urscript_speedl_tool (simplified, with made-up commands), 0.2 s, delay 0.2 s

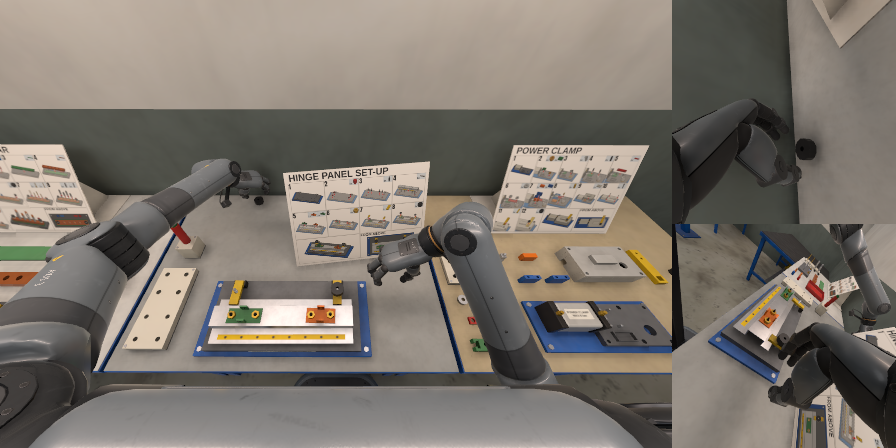R 135 513 232, 1 100 -1, -100 1 1, 44, tips 17 17 123, 26 77 125, 6 77 125, -13 40 66. L -308 606 624, -21 91 36, -87 0 -50, 54, tips 17 -11 123, 27 -82 125, 6 -82 125, -13 -40 67. Base. Head 0 52. Camera 664, 0 79 61, 100 0 0

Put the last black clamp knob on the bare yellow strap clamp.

right: speedl(in_tool([0.000, 0.000, 0.000, 0.00, 0.00, 0.00]), a=5)
right: rq_move(139)
right: set_thumb([0.000, 0.000, 0.000])
right: set_index([0.000, 0.000, 0.000])
right: set_middle([0.000, 0.000, 0.000])
right: set_ring([0.000, 0.000, 0.000])
left: speedl(in_tool([0.038, 0.000, 0.088, -0.01, -0.06, 0.01]), a=5)
left: rq_move(112)
left: set_thumb([0.000, 0.000, 0.000])
left: set_index([0.000, 0.000, 0.000])
left: set_middle([0.000, 0.000, 0.000])
left: set_ring([0.000, 0.000, 0.000])
set_base([0.000, 0.000, 0.00])
set_head([0.00, 0.00])
